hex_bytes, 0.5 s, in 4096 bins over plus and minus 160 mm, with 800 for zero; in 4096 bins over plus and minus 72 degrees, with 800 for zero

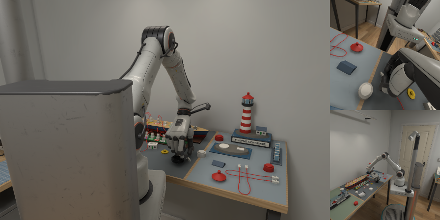R 94 518 955, 18 98 -11, -51 -1 -86, 7, tips 24 47 155, 25 87 157, 9 62 106, -14 57 94, -30 56 85. Base. Camera 534, -1 29 96, 100 2 0

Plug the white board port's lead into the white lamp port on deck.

8037EE8E97FA804801F41800800800800800800800800800800800800800800800800800800
